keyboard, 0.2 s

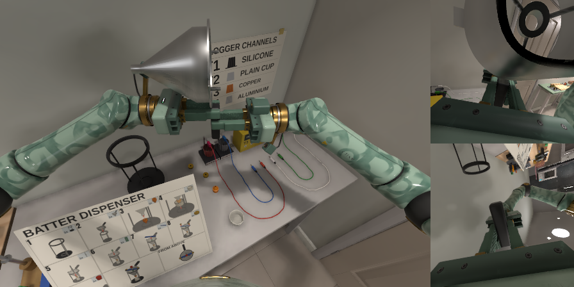R 3 260 315, -100 4 -1, 1 -1 -100, 23. L -2 230 316, 100 -1 1, 1 -1 -100, 23. Base. Head 0 47. Camera 1537, 0 73 68, 100 0 0

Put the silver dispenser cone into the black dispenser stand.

R> x10 L> x10 B 0 -2 1.4
